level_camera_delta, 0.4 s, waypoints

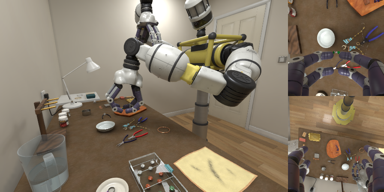R 28 -128 1105, 0 100 1, 60 1 -80, 202, tips 29 -117 235, 29 116 235, -29 116 235, -29 -116 235. L -126 252 692, -25 97 0, 89 22 40, 16, tips 29 21 210, 29 -21 210, -29 -19 209, -29 20 209. Camera 381, -1 24 97, 100 2 0

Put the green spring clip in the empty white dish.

R500500500499500500500t500500500i500500500m500500500r500500500 L436505527481492473498t500499500i500502499m500500500r500500500
